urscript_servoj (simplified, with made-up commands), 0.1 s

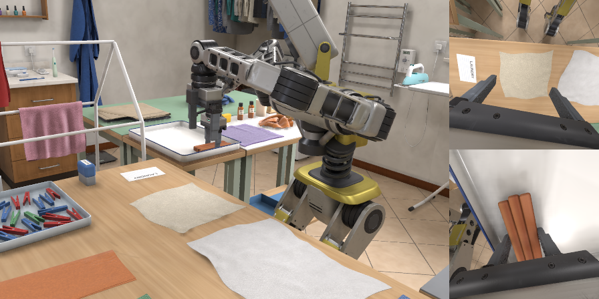R joints 60 135 -92 135 -92 58 -7, 125 -466 21, 0 0 -100, 12 -99 0, 53. L joints 109 4 -85 82 -72 99 -100, 400 -51 226, 0 0 -100, 0 100 0, 110. Torso joints 329. Base. Camera 941 926 549, -50 -80 -32, -85 52 4
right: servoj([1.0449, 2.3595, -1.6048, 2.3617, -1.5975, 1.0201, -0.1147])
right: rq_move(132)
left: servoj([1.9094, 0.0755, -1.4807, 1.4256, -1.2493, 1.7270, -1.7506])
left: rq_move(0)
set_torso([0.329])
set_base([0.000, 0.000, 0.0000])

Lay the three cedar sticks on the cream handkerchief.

right: servoj([1.0435, 2.3974, -1.5415, 2.3752, -1.5389, 1.0627, -0.1424])
right: rq_move(147)
left: servoj([1.9093, 0.0782, -1.4802, 1.4293, -1.2492, 1.7264, -1.7495])
set_base([0.000, 0.000, 0.0001])
